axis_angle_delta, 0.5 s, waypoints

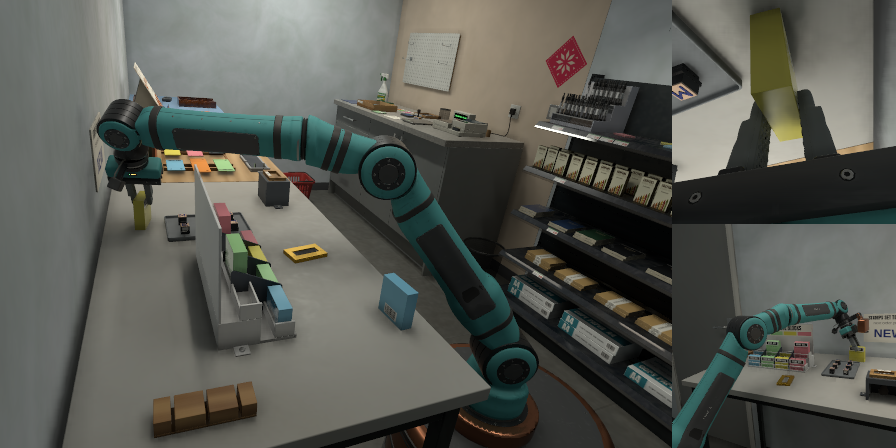R 932 -395 68, -6 -46 -88, 99 -12 -1, 24. Base. Camera 832 675 453, -34 -86 -38, -94 32 11

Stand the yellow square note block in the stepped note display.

position: -2.1 1.4 11.0; gripper: 1.9
base: 0.0 0.0 0.0
